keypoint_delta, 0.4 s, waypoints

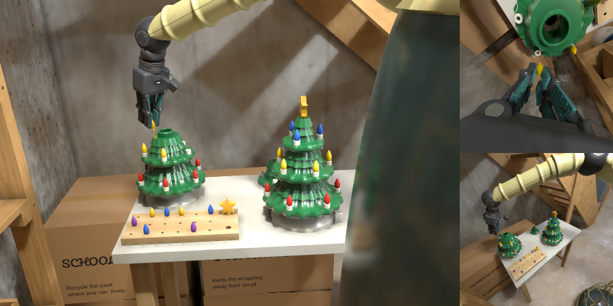R -238 286 1035, -22 95 22, -71 0 -70, 12. Base. Camera 504, -2 36 93, 100 6 0

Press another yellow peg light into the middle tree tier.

R505525503492500493509500509 B500500500
